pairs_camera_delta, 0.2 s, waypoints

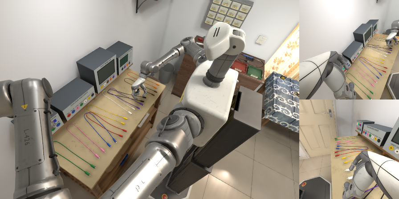R -70 -13 1148, 19 89 41, -89 33 -31, 24, tips 15 21 122, 17 76 123, 7 47 80, -11 43 72. L -351 72 562, 15 67 72, 56 55 -63, 28, tips 15 -21 123, 16 -83 125, 7 -47 81, -11 -43 72. Base. Camera 1744, 13 -64 -76

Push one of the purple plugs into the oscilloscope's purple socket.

R: position x=+0 y=-2 z=+18 rotation rx=+3.4 ry=-2.9 rz=-7.5 grip=-7 thumb thumb_x=+1 thumb_y=+4 thumb_z=+0 index index_x=+1 index_y=-5 index_z=+0 middle middle_x=+0 middle_y=+0 middle_z=+1 ring ring_x=+0 ring_y=+0 ring_z=+0 | L: position x=+2 y=+31 z=+48 rotation rx=-2.0 ry=+10.4 rz=+3.4 grip=-8 thumb thumb_x=+1 thumb_y=-4 thumb_z=+0 index index_x=+1 index_y=+10 index_z=-2 middle middle_x=+0 middle_y=+0 middle_z=+0 ring ring_x=+0 ring_y=+0 ring_z=+0
